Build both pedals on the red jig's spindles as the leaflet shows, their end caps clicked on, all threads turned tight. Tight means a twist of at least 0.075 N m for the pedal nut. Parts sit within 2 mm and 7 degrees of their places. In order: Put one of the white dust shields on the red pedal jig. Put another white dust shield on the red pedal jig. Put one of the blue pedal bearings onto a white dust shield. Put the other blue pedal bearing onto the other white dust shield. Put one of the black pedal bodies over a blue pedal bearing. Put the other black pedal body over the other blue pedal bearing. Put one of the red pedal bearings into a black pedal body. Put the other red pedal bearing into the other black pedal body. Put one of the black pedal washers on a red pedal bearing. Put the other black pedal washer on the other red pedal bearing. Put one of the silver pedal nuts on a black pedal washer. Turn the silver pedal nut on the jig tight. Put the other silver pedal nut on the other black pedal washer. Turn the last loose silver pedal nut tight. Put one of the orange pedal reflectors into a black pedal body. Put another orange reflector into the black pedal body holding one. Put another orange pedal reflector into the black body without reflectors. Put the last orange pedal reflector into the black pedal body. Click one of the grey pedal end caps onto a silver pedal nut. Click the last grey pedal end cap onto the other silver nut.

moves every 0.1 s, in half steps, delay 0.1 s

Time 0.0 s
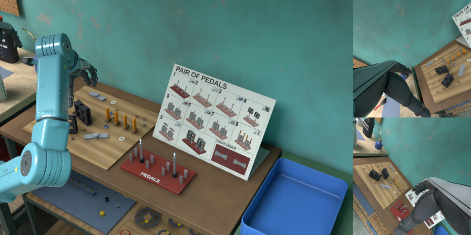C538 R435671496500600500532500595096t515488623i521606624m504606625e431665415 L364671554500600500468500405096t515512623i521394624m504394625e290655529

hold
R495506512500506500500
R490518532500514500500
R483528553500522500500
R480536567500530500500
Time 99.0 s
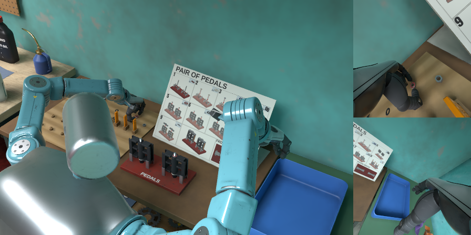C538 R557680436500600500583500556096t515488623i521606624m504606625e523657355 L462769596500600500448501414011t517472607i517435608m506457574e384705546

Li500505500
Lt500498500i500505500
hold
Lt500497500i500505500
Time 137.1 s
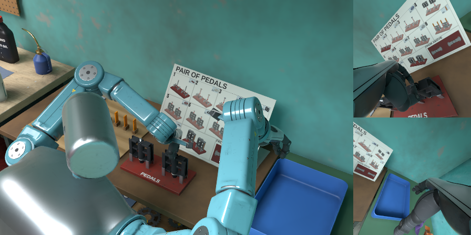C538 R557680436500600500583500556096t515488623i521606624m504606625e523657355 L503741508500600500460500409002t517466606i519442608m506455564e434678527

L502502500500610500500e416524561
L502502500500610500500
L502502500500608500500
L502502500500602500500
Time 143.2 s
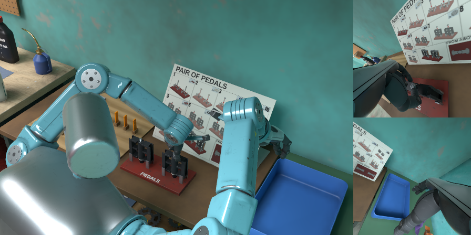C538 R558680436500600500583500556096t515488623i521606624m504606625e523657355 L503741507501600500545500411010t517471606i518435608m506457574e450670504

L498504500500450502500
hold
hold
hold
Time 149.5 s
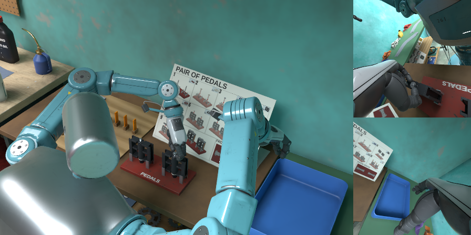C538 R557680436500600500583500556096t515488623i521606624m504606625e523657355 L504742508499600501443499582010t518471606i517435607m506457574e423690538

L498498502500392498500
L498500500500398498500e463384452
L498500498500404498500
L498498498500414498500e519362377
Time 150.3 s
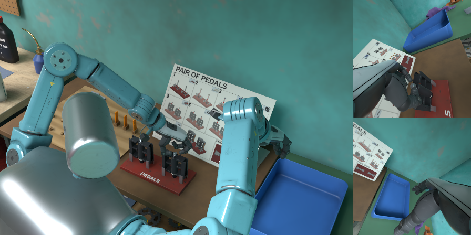C538 R557680436500600500583500556096t515488623i521606624m504606625e523657355 L503741508500600500403500474010t518471606i517435607m506457574e424648501

L498500500500424500500e530486430
L500500500500416500500e528500465
L500500500500404498500e534516494
L500500498500392498500e545530515
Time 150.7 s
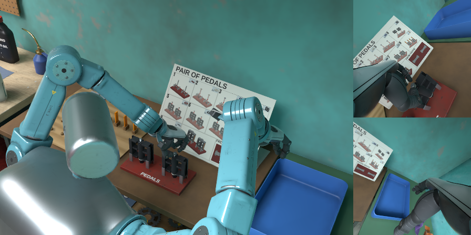C538 R557680436500600500583500556096t515488623i521606624m504606625e523657355 L503741508500600500443500418010t518471606i517435607m506457574e430647492

L498500496500388500500e559546527
L498500496500388500500e566560536
L498502496500388500500e570574540
L500502496500388500500e568586542
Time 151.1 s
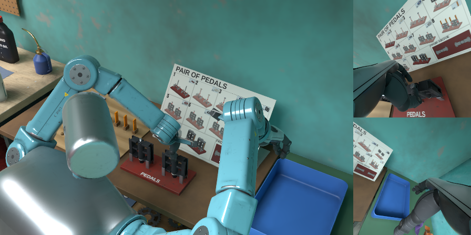C538 R557680436500600500583500556096t515488623i521606624m504606625e523657355 L503741508501600500510500401010t518471606i517435607m506457574e442659499

L500502496498388502500e566596538
L498502498498398502500e556596535
L498504500498438502500
L498504500500476502500
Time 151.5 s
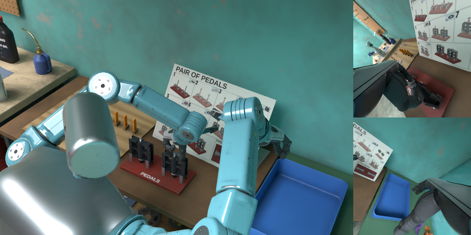C538 R558680436500600500583500556096t515488623i521606624m504606625e523657355 L503741507500600500569500428010t518471606i517435607m506457574e453676505

hold
hold
hold
hold
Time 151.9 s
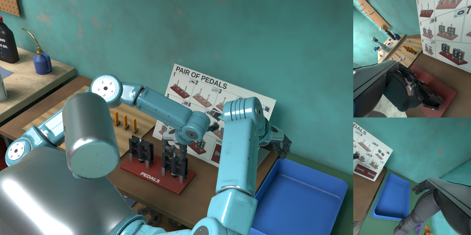C538 R557680436500600500583500556096t515488623i521606624m504606625e523657355 L503741507500600501571501429010t518471606i517435607m506457574e453676505

hold
Lt500495500i501505500e498506508
hold
Le499512512
Li500505500
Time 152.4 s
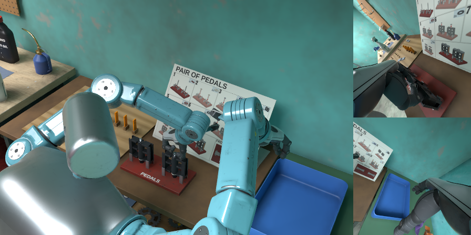C538 R557680436500600500583500556096t515488623i521606624m504606625e523657355 L503741507500600500571500429004t518467606i518439607m506457574e453678507

Lt500504500i500505500e499514512
L500500500500508500500
L500502502498544500500t500501499i500501499e484520541
L502500502500586500500t500496499i500502498m500500498e466524564
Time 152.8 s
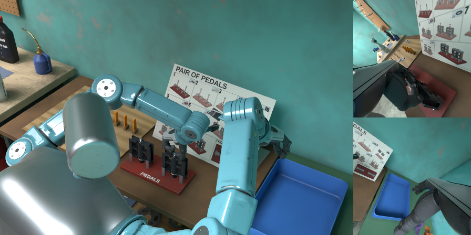C538 R558680436500600500583500556096t515488623i521606624m504606625e523657355 L502741507500600500561500421006t518470606i518442608m506457574e452680511

L502500502500608498500t500492498i501505497m500500497
L502500502500610500500t500493498i501506497m500500497
L502500502500610500500i501507497m500500497
L502502502500610500500t501493497m500500497e424498562
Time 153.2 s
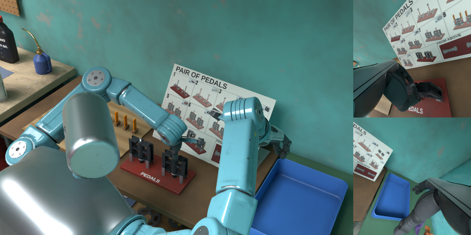C538 R557680436500600500583500556096t515488623i521606624m504606625e523657355 L503741508500600500487500401003t517467606i518442608m507456571e441681524

L502502502500612500500m500500497
L502502502500612502500m500500497e415514559
L502502502500610502500m500500497
L502502502500610500500
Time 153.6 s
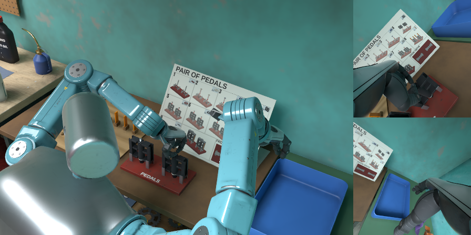C538 R557680436500600500583500556096t515488623i521606624m504606625e523657355 L503741508500600501419500441003t518467606i518442608m507456567e424684536

L502502502498604500500m500500497
L504502502498600500500e458544528
L504502502498596502500
L504502502498594500500m500499498
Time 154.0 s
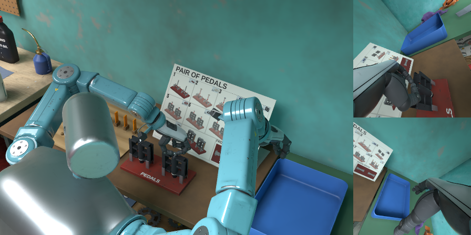C538 R557680436500600500583500556096t515488623i521606624m504606625e523657355 L503741508500600501401500510003t519467606i518442608m507456564e414693542

L504502500498594500500e518568509
L504502500500598502500
L504504498500604502500
L502504496498610502500
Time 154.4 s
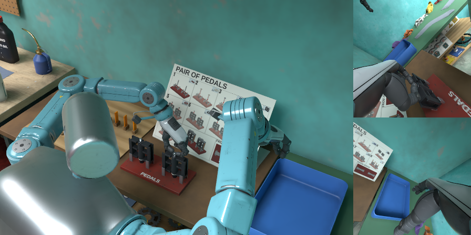C538 R557680436500600500583500556096t515488623i521606624m504606625e523657355 L504741508501600502431499572002t519466605i518442608m507455563e421705542

L500504496498612502500
L500504496498612504500e597500447
L500504496500612504500t499495498i502508496
L498504496500612502500e596482425
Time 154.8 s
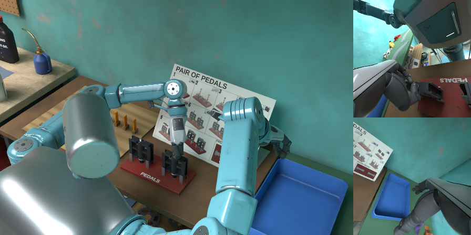C538 R557680436500600500583500556096t515488623i521606624m504606625e523657355 L504741507501600500504500600002t519465605i518442608m507455563e440707533

L498504498500606502500e585470421
L498504498502590504500e562456425
L498504498502572504500e548442431
L498504500500564502500e534434432
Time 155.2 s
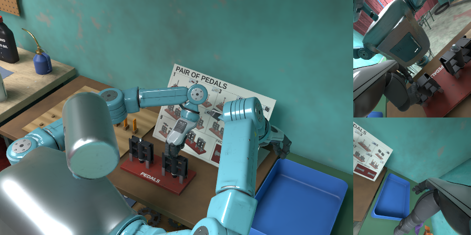C538 R557680436500600500583500556096t515488623i521606624m504606625e523657355 L504741507501600500565500576002t519465605i519442608m507455563e454698518

L498504500500562502500e530438424
L498504502502564500500e530444422
Re500500500 L498502502502564500500e524460429
L498502502502556500500
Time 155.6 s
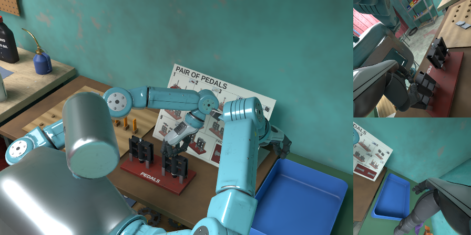C538 R557680436500600500583500556096t515488623i521606624m504606625e523657355 L503741507501600500592499540002t518465605i519442608m507455563e460686503

L500502502500534502500
hold
hold
Lt500496499i501507496
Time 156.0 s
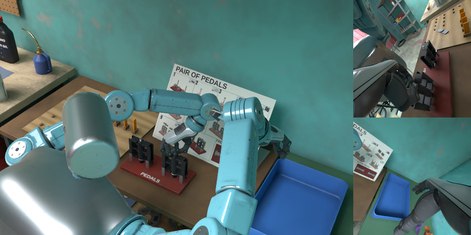C538 R557680436500600500583500556096t515488623i521606624m504606625e523657355 L503741507500600500597500525002t518465605i519442608m507455563e460686501

L500502502502500500500t500498499i500503498
Lt500501500i500499500
L502502502500492500500
L502502500500454500500t500503500i500498500
L502502498500412500500t500503501i500497500e479518553
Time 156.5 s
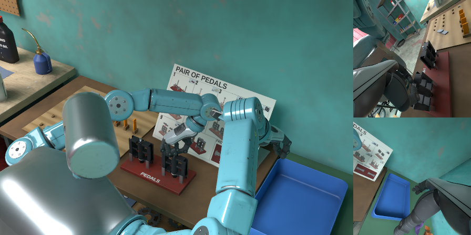C538 R557680436500600500583500556096t515488623i521606624m504606625e523657355 L503741507500600500595500530003t517466605i519440608m507455563e460686503

L502502500500392500500t500505501i500496500e460514580
L502500502498388500500t500503501i499494500m500501505e437510597
L502498502498388500500i499496500m500502507e418512604
L502496502498388500500i499498499m500502508e406516601
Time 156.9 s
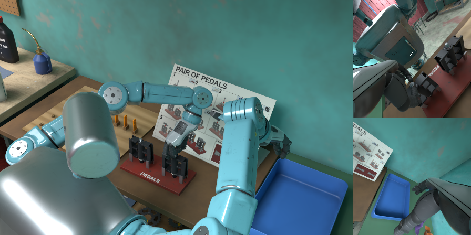C538 R558680436500600500583500556096t515488623i521606624m504606625e523657355 L504742507500600501549499587010t517471606i519435608m507456565e448689521

L502498502498388500500m500500506e401522593
L502498502498386498500i499501500m500499505e399522581
L500498502500386498500
L500496500498388498500
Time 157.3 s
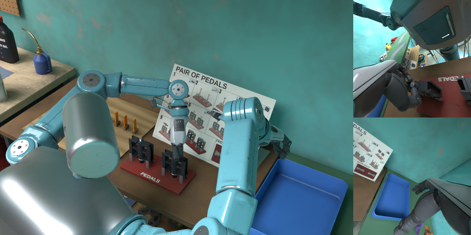C538 R558680436500600500583500556096t515488623i521606624m504606625e523657355 L504742508500600501470499595010t517471606i518435608m507457573e428691537

L500496500498390498500
L500498500498392498500e439412485
L498500500498398498500
L498500498500404500500e493364413
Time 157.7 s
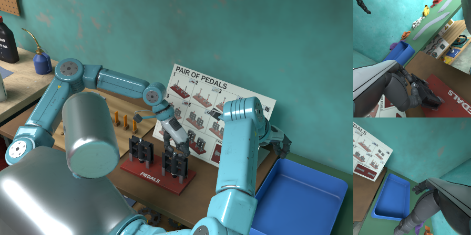C538 R557680436500600500583500556096t515488623i521606624m504606625e523657355 L504742508500600500411500546010t517471606i517435608m507456574e415675534

L498500500500414500500
L498498502500426500500e536378354
L498498502500436498500
L498500504500438500500e541440368
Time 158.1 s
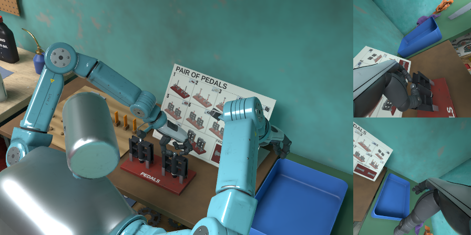C538 R557680436500600500583500556096t515488623i521606624m504606625e523657355 L504742508500600500400500490010t517471606i517435608m507456574e422650507

L498500502500432500500e534470400
L498500502500422500500e528488433
L498500500500414498500e526500463
L500500498500404498500e535514492
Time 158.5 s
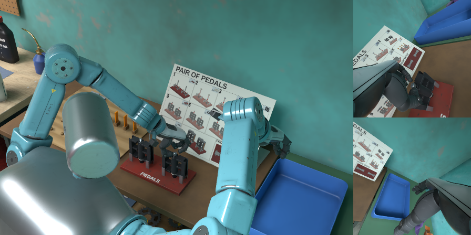C538 R557680436500600500583500556096t515488623i521606624m504606625e523657355 L503742508500600500418500443010t517471606i517435608m507456574e428647492

L500500498500394500500e547530513
L500500498500390500500e559546527
L498500496500388500500e566560536
L498502496500388500500e570574540
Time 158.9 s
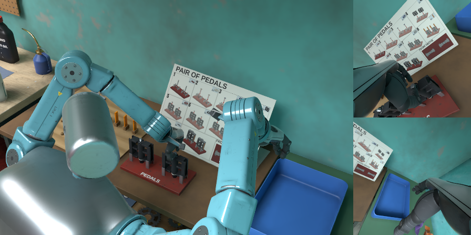C538 R558680436500600500583500556096t515488623i521606624m504606625e523657355 L503741508501600500480500402010t517471606i517435608m507456574e439655497

L498502496498388502500e570588542
L500504496498388502500e566598540
L500504498498398502500e556596535
L498502498500436502500
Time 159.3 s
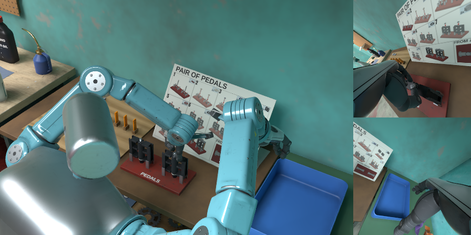C538 R558680436500600500583500556096t515488623i521606624m504606625e523657355 L503741507501600500556500417010t517471606i517435608m507456574e452673505

hold
hold
hold
hold
